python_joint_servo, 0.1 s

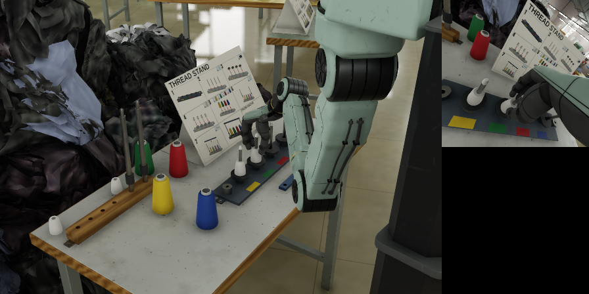R joints 42 18 96 20 -82 -31, 568 -329 856, 1 -1 -100, 99 -14 1, 28, tips 20 31 149, 31 78 150, 8 79 150, -13 51 67. Torso joints 638. Camera -336 761 1695, 60 -62 -51, -72 -69 -1
arm.servo_j([0.737, 0.316, 1.683, 0.345, -1.439, -0.548])
arm.gripper.move(0.028)
arm.move_thumb(0.020, 0.031, 0.149)
arm.move_index(0.031, 0.078, 0.150)
arm.move_middle(0.008, 0.079, 0.150)
arm.move_ring(-0.013, 0.051, 0.067)
torso.move(0.638)

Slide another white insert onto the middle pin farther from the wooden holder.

arm.servo_j([0.737, 0.357, 1.757, 0.342, -1.549, -0.509])
arm.gripper.move(0.044)
arm.move_thumb(0.020, 0.023, 0.149)
arm.move_index(0.031, 0.088, 0.150)
arm.move_middle(0.008, 0.088, 0.150)
arm.move_ring(-0.013, 0.049, 0.073)
